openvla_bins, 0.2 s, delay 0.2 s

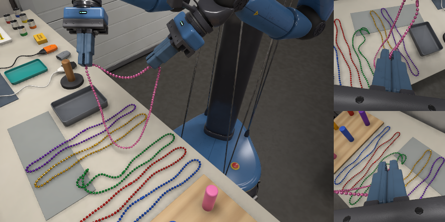R -196 -121 605, -1 100 -6, -100 -1 1, 5. L -32 -121 605, -75 56 36, -21 -71 67, 5. Camera 662, 0 -69 -73

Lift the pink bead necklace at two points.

128 128 128 128 128 128 0 128 128 128 128 128 128 0
